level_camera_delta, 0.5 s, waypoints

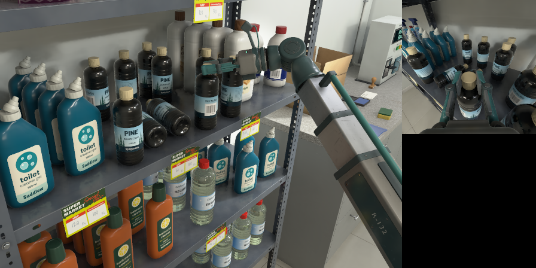R 30 305 980, -97 22 13, 13 0 99, 29. Base. Camera 1756, 2 46 89, 100 -3 0

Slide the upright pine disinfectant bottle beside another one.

R500489500500500500471
